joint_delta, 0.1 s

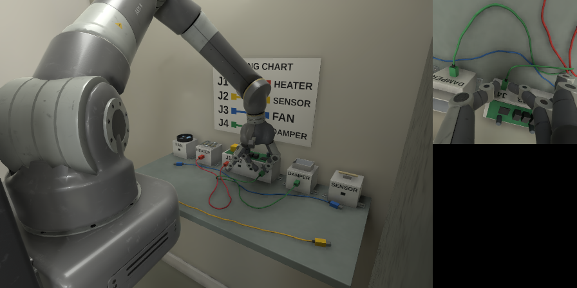R joints -29 51 -41 100 -119 -44 56, 663 -33 77, 15 -5 -99, -12 99 -7, 14, tips 0 -21 175, 30 110 169, 0 16 177, -30 108 169. Torso joints 875. Base. Camera -107 -310 467, 81 48 -35, 50 -87 -2

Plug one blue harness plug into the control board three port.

R516452500552508524432486t500508498i500512490m500490496r500511492 B500500500
